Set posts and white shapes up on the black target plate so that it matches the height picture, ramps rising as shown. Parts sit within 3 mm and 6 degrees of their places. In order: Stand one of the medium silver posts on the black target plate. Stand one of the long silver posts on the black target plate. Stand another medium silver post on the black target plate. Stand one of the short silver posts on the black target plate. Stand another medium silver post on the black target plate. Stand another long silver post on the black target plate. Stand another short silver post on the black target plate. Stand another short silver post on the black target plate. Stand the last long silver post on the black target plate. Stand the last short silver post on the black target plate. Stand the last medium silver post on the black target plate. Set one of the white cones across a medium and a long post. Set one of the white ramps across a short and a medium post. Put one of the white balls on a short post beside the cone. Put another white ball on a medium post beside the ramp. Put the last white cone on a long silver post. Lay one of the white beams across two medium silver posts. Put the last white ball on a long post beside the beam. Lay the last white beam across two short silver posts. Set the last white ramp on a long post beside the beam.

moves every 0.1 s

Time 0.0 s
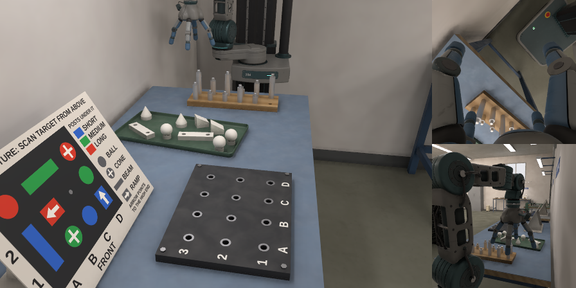C528 R472596666500600500599500486160t500407658i593500658m500593658r407500658e509531728

hold
R500497500
R500490500e500491500
R500482500e500482500
R500476500e500477500
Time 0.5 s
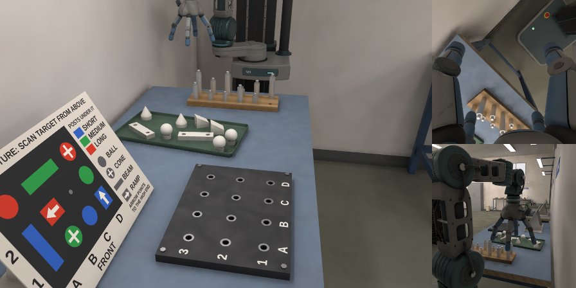C528 R472592666500600500599500486160t500407658i593500658m500593658r407500658e509527728

R500475500e500478500
R500478500e500479500
R500484500e500479500
Re500487500
hold
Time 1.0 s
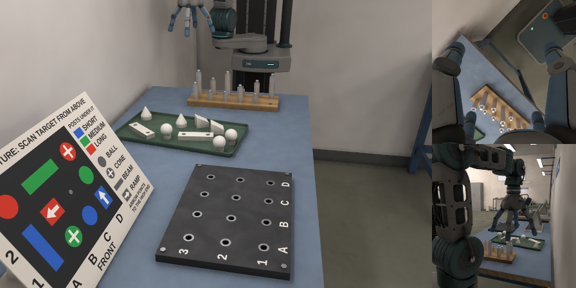C528 R472582666500600500599500486160t500407658i593500658m500593658r407500658e509517728

hold
hold
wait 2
B500500502
B501500506
B502500514
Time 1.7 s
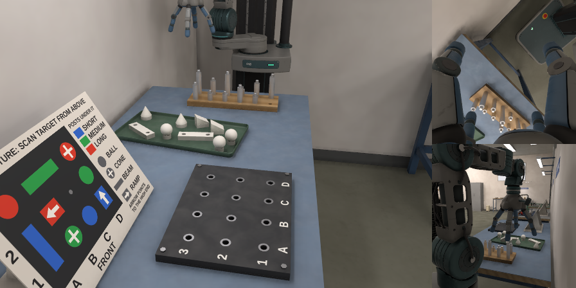C528 R473583666500600500599500486160t500407658i593500658m500593658r407500658e509517728

B503500522
B503500529
R501500499 B504500535
B505500542
B506500548
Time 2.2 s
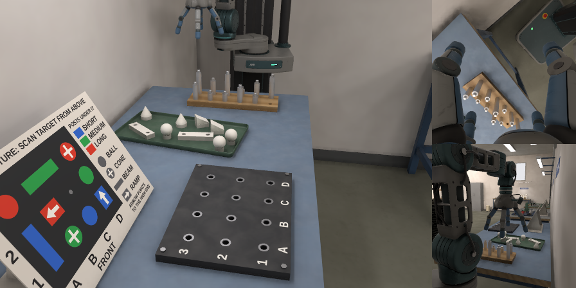C528 R481583657500600500600500496160t500407658i593500658m500593658r407500658e512517721

B506500553
B507500558
B508501564
B508501568
R501500500 B509501572
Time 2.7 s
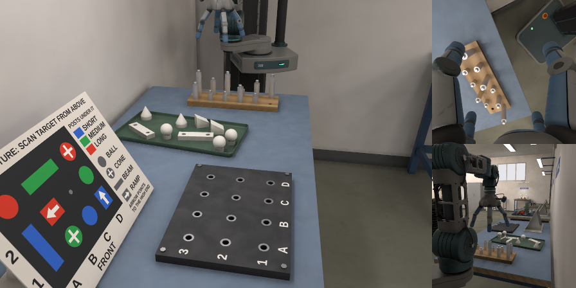C528 R506583638500600500598500521160t500407658i593500658m500593658r407500658e519517709

B509501575
B510501578
B510501580
B510501582
B510501583
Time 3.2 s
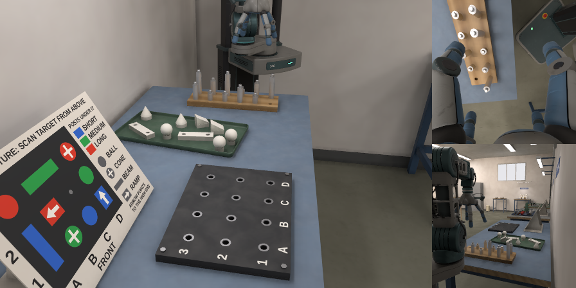C528 R541583625500600500587500549160t500407658i593500658m500593658r407500658e533517696

B510501583
B510501583
B510501582
B510501580
B509501578
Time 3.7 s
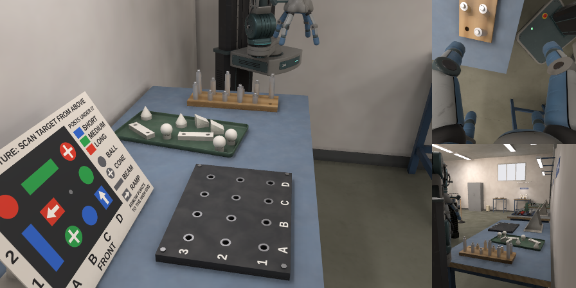C528 R577583622500600500570500572160t500407658i593500658m500593658r407500658e550517688

B509501575
B509501571
B508501567
B507501563
B507501559
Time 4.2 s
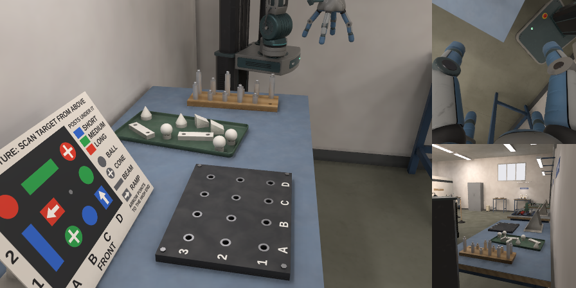C528 R614583631500600500546500589160t500407658i593500658m500593658r407500658e567517685

B507501553
B506501547
B505501541
R499499500 B504501535
B503501528
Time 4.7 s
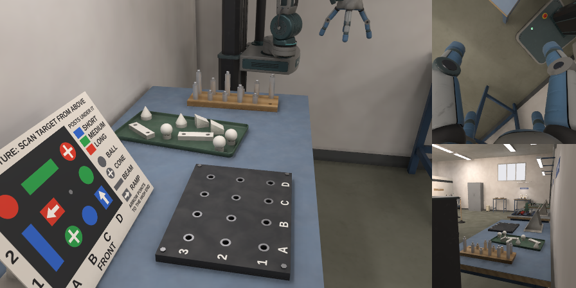C528 R633583640500600500529500596160t500407658i593500658m500593658r407500658e578517686

B502501522
B502501515
R499500499 B501501507
B501501500
B504501495
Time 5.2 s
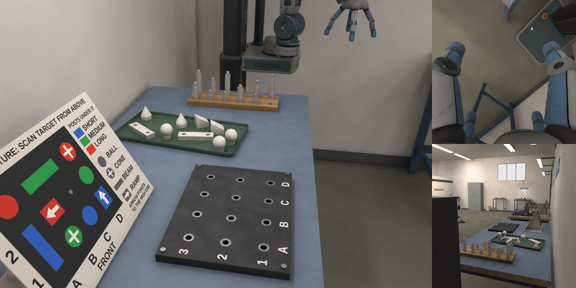C528 R638583643500600500525500597160t500407658i593500658m500593658r407500658e581517687

B509500490
B514500484
B518500478
B522500473
B527500468
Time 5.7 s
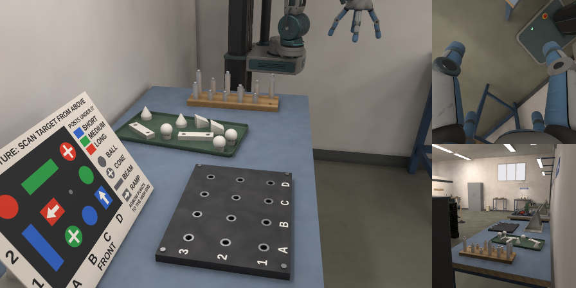C528 R642582637500600500530500596160t500407658i593500658m500593658r407500658e586517684

B531499462
B535499456
R499500499 B539498453
B543498450
B547497447
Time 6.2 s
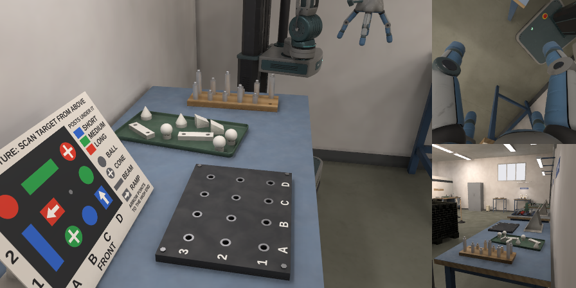C528 R646582621500600500543500590160t500407658i593500658m500593658r407500658e598517675

B551497444
B554496441
B557496439
B560495437
B562495436
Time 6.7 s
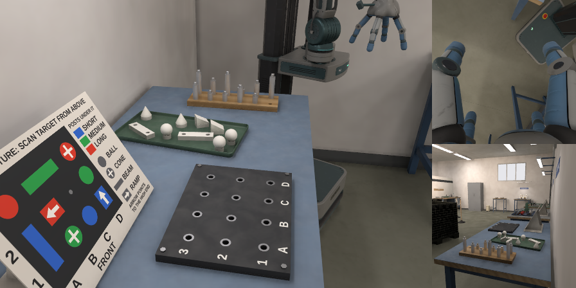C528 R649582595500600500562500579160t500407658i593500658m500593658r407500658e614517658

B564495434
B567495434
B569494431
B570494430
B571494430
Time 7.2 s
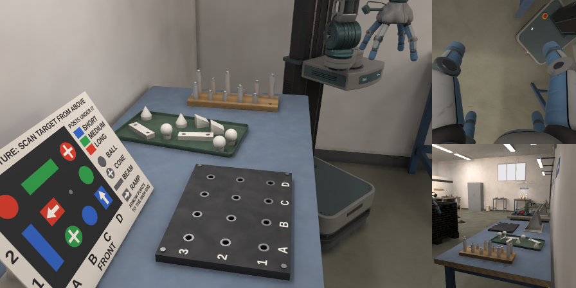C528 R644583564500600500581500559160t500407658i593500658m500593658r407500658e627517634

B573494431
B574494429
B574494428
B574494427
B574494427
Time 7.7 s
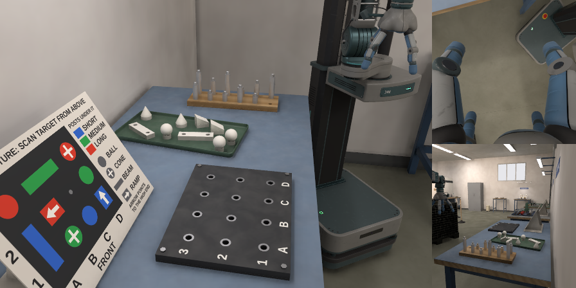C528 R631582532500600500594500534160t500407658i593500658m500593658r407500658e635517604

B573494428
B573494428
B572494429
B571494431
B569495434
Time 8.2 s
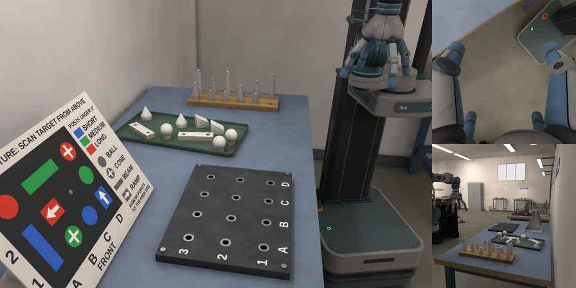C528 R612583508500600500600500508160t500407658i593500658m500593658r407500658e633517574

B568495436
B566495437
B563496440
B561496444
B559497445
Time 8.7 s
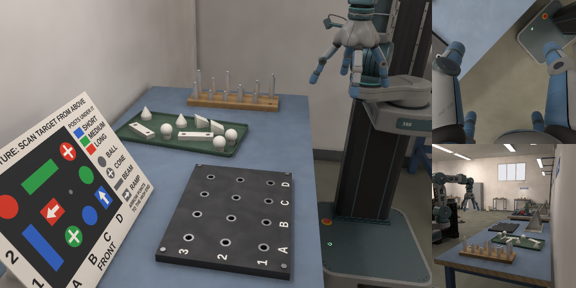C528 R586583489500600500598500482160t500407658i593500658m500593658r407500658e625517548

B556497448
B552497451
B549498454
B546498459
B542498461
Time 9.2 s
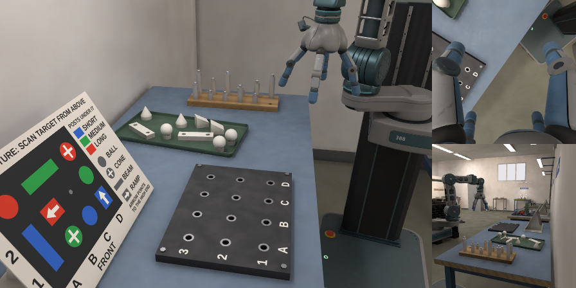C528 R561583479500600500592500461160t500407658i593500658m500593658r407500658e613517529

B538499464
B534499470
B531499473
B527500477
R500500500 B522500482
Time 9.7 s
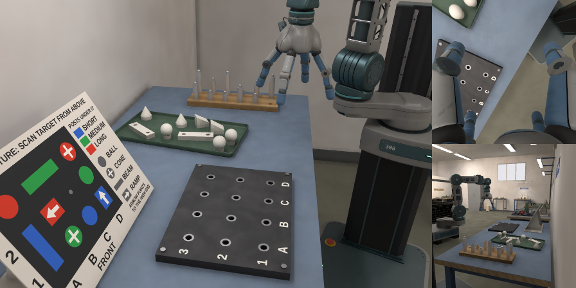C528 R546583475500600500586500449160t500407658i593500658m500593658r407500658e604517518

R501500499 B517500485
B513500487
B509500491
hold
B501500495
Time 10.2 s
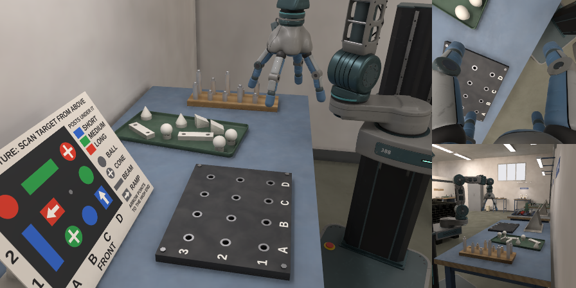C528 R541583473500600500584500446160t500407658i593500658m500593658r407500658e600517514

R501499501 B500500489
B500500480
B499500472
R500500501 B499500465
B499500458
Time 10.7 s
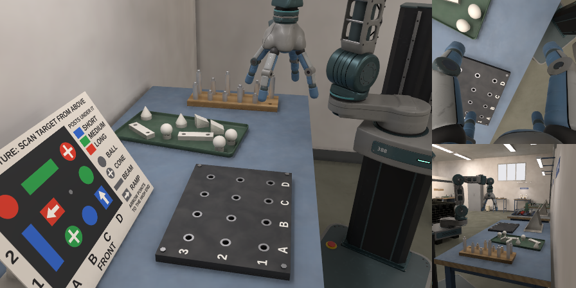C528 R538582482500600500580500440160t500407658i593500658m500593658r407500658e600517518

B499500452
R500500501 B499500445
B499500439
B499500434
B499500430
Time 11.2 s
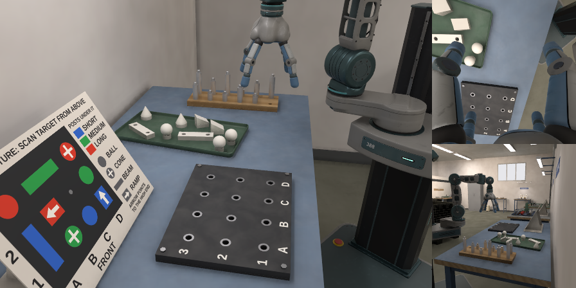C528 R534583504500600500567500426160t500407658i593500658m500593658r407500658e602517529

B499500426
B498500422
R500500501 B498500420
B498500418
B498500417
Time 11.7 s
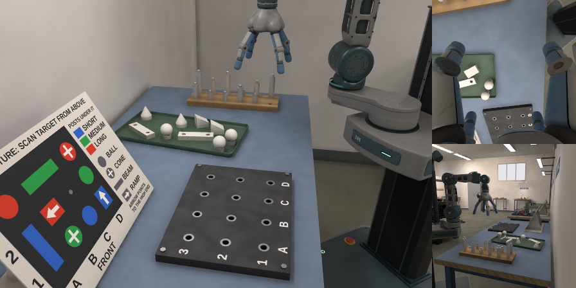C528 R535583538500600500543500410160t500407658i593500658m500593658r407500658e608517542

B499500418
B499500419
B498500421
B498500424
B499500427
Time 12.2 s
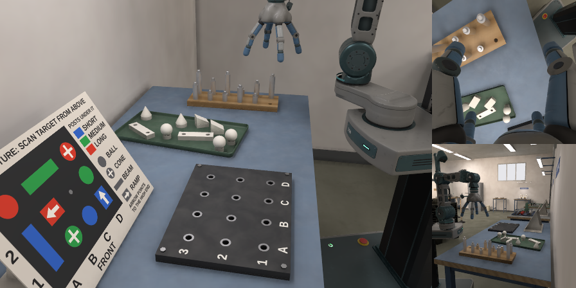C528 R549583574500600500510500401160t500407658i593500658m500593658r407500658e618517553

R499500499 B499500432
B498500438
B498500444
B499500449
B500500456
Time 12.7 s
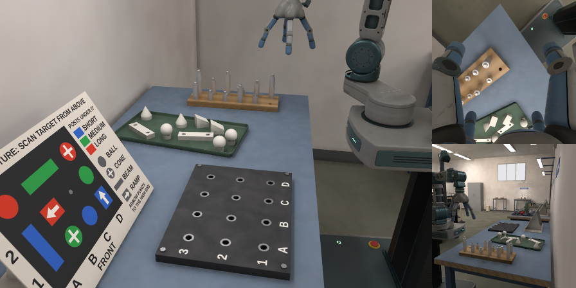C528 R565583595500600500487500401160t500407658i593500658m500593658r407500658e627517559

B499500465
B499500473
R500500499 B499500480
B500500488
R499500499
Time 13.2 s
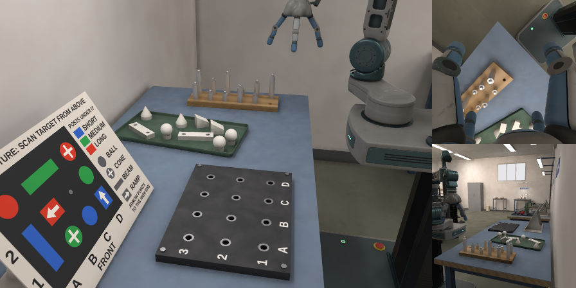C528 R573583603500600500477500403160t500407658i593500658m500593658r407500658e631517560

hold
hold
hold
B502500500
B512500502
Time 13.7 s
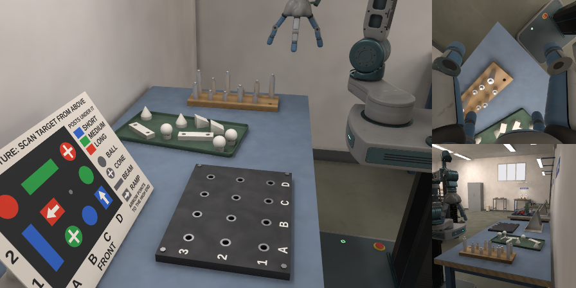C528 R572583603500600500477500403160t500407658i593500658m500593658r407500658e631517561

B528500505
B541500509
B546501511
B543501511
B533501507
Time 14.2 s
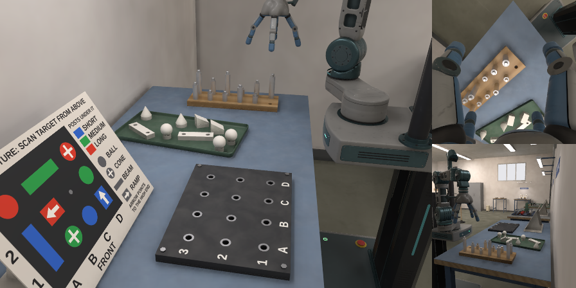C528 R550583605500600500480500402160t500407658i593500658m500593658r407500658e610517565

B518500502
hold
hold
hold
hold
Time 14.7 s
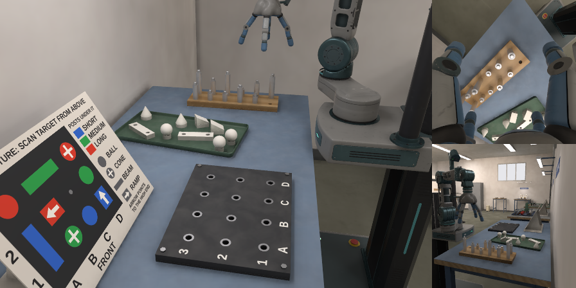C528 R545582605500600500481500402160t500407658i593500658m500593658r407500658e605517565

hold
hold
hold
R498497499
R496496498500501500500t500506500i494500500m500494500r506500500
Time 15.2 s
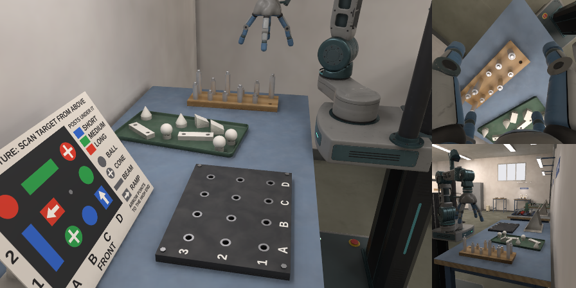C528 R545582606500600500480500402160t500407658i593500658m500593658r407500658e605517565

R490504495500504500500t500512500i488500500m500488500r512500500
R485514493500509500500t500512500
R483520492500518500500t500511499i489500499m500489499r511500499
R483520492500525500500t500511500i489500500m500489500r511500500
R485519493500528500500t500511500i489500500m500489500r511500500
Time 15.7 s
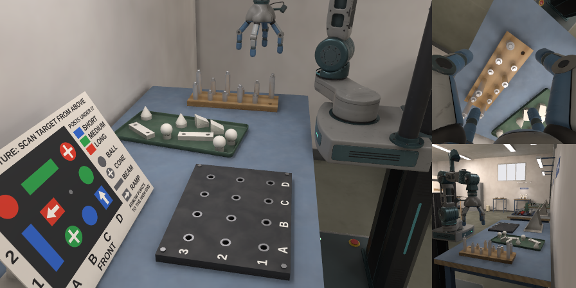C528 R538589602500600500457500410136t500423657i578500658m500578658r422500658e600517566

R485519493500528500500t500512500i488500500m500488500r512500500
R486519493500527501500t500512500i489500500m500489500r511500500
R486518493500527501500t500511500i489500500m500489500r511500500
R487518494500528500500t500512500i489500500m500489500r511500500
R486519494500528500500t500512500i489500500m500489500r511500500
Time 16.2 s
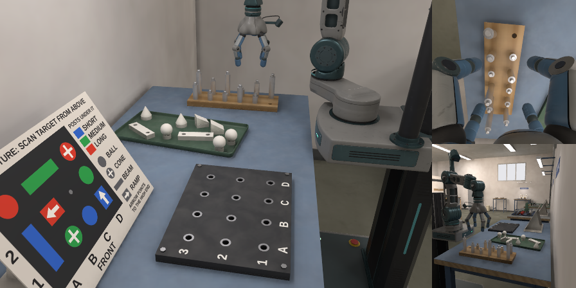C528 R531598599500600500421500438105t500439658i564500658m500564658r436500658e592517566

R486519493500528500500t500512500i488500500m500488500r512500500
R487520493500527500500t500512500i488500500m500488500r512500500
R487523493501524500500t500512500i488500500m500488500r512500500
R486526494501520500500t500512500i488500500m500488500r512500500
R489524495500511501500t500513500i487500500m500487500r513500500
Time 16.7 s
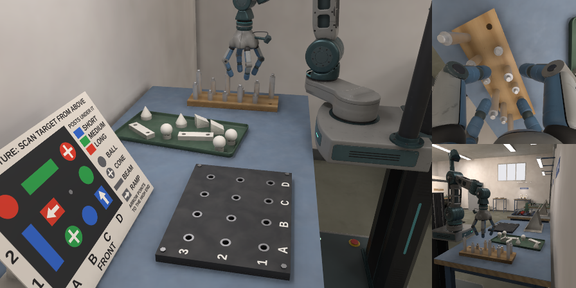C528 R523611596501600500401501485067t500460658i545500658m500545658r455500658e582518566

R494520497t500513500i487500500m500487500r513500500
R499511499t500508500i487500500m500487500r513500500
R500503500500500500500t500506500i488500500m500488500r512500500
Rt500505499i494500498m500494498r506500498
Rt500513495i484500493m500484493r516500493
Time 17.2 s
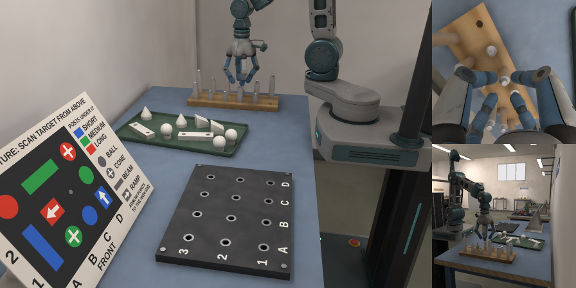C528 R522616595500600500401500488036t500473658i528500658m500528658r472500658e579518567

R500500500t500503499i494500498m500494498r506500498
R500502499t500498501i500500501m500500501r500500501
R500506499
R500510499
R500514500
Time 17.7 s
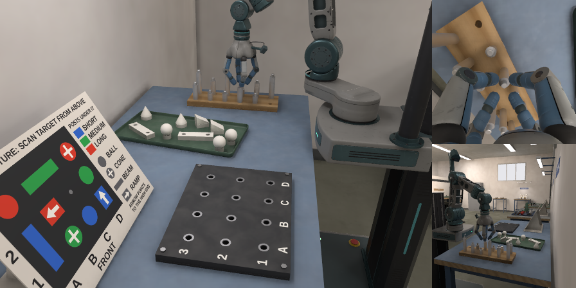C528 R522618595500600500401500488031t500475657i525500657m500525657r475500657e578518567

R500516500t500499500
R500516500
R501514500
R500509500
R500505500t500505500i496500500m500496500r504500500
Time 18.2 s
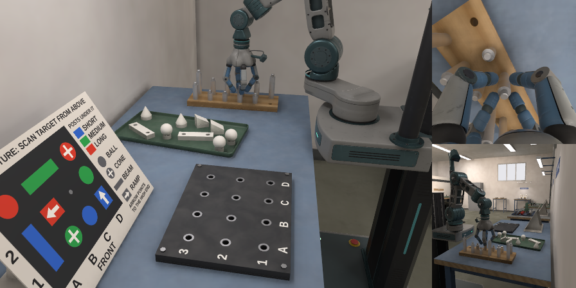C528 R522626595500600500401500488033t500474657i526500657m500526657r474500657e575519569

hold
Rt500505500
Rt500505500i496500500m500496500r504500500
Rt500505500i496500500m500496500r504500500
Rt500505500
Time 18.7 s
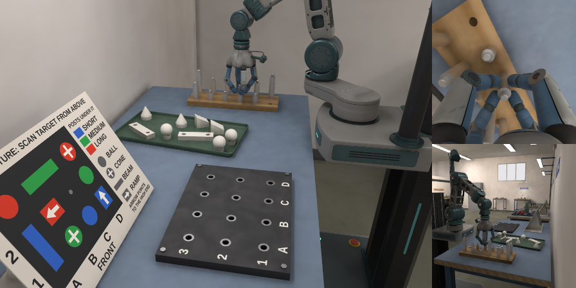C528 R522626595500600500401500488021t500481657i521500657m500521657r479500657e575519569

Rt500500499i496500500m500501500r504500500
Rt500502499i498500499m500497499r502500499
Rt500507497i491500496m500490496r509500496
Rt500512495i485500492m500483492r515500492
R500497500t500512494i483500491m500482491r517500491
R500491500
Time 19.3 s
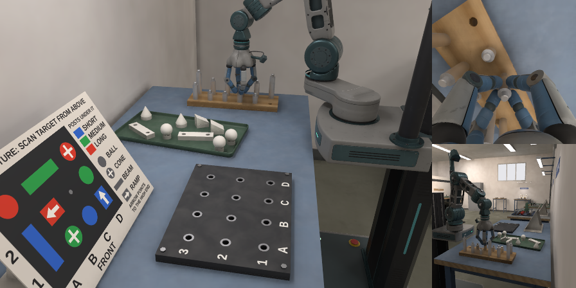C528 R522626595500600500401500488016t500483657i518500657m500519657r482500657e575519569

R500483497
R499476493
R495474480500499500500
R492478461500498500500
R489484446500496500500e509498484
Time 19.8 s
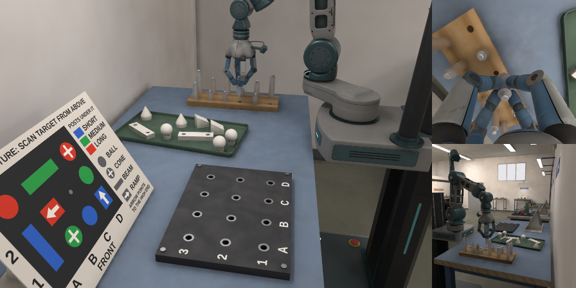C528 R520615586500600500401500487016t500484657i518500657m500519657r482500657e580517563

R488490438500492500500
R488495437500488500500
R487498435500485500500
R487498434499483499500
R488498435499482499500
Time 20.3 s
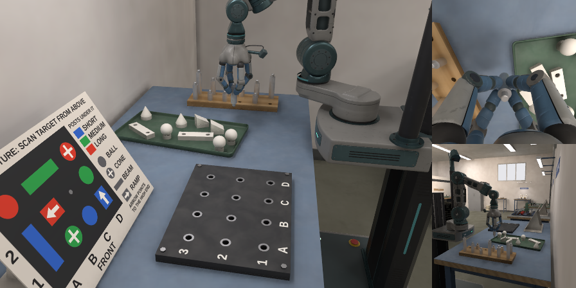C528 R513612553500600501406500465016t500484657i518500657m500519657r482500657e579517555

R487498436499481500500
R487498435499481500500
R487498435499481500500
R487498435500481500500
R487498436500482501500
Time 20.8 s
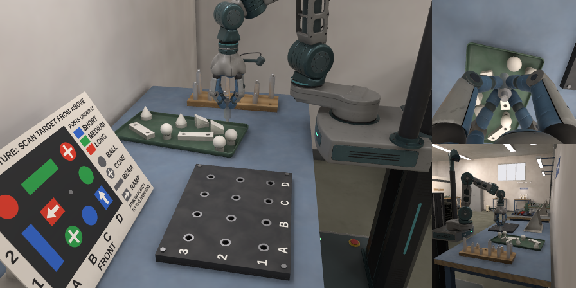C528 R506611519500600501424501435016t500484657i518500657m500519657r482500657e567517544

R487498435499482501500
R487498435499481500500
R487498436499481500500
R487498436499482500500
R488498436500482501500
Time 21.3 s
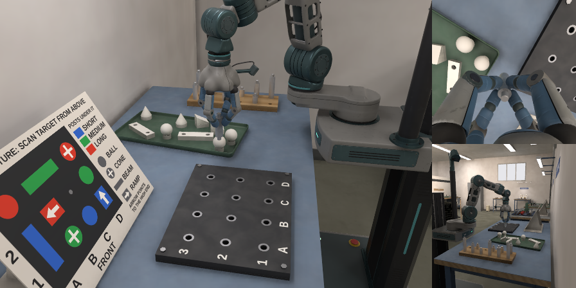C528 R498610484500600500449500414016t500484657i518500657m500519657r482500657e553520525

R487499435500481501500
R487499435499481501500
R487499435499482500500
R487499436499484500500
R487502435500486501500
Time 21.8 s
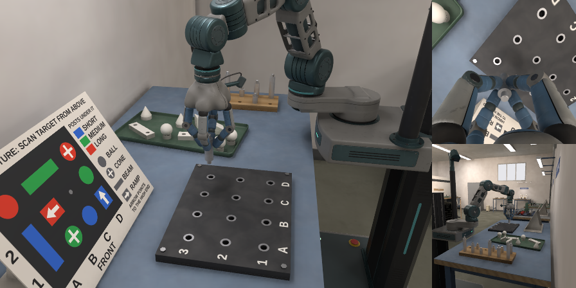C528 R491609450501600500480500402016t500484657i518500657m500519657r482500657e541529500

R488506436499490501500
R489513441499493501500
R490521450
R492524464t500510495i484501491m500482490r516501491
R496523481
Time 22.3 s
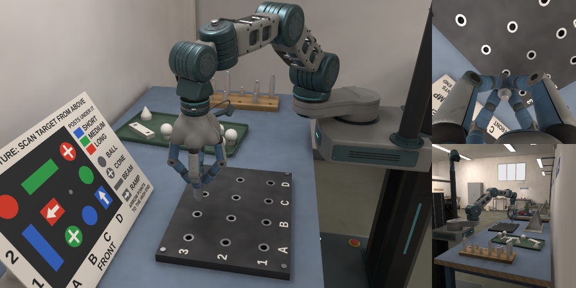C528 R486617422501600501492501400016t500484657i518500657m500519657r482500657e533545475

R498516495
R499507501
R499501501
hold
hold
R500500501
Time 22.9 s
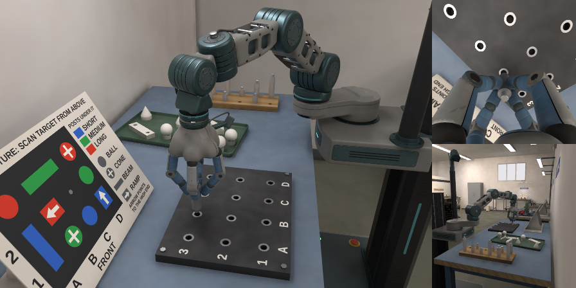C528 R485622421500600500491500400016t500484657i518500656m500519657r482500656e533546474

R500502501
R500502502
R500502502
R500503501
R500505500
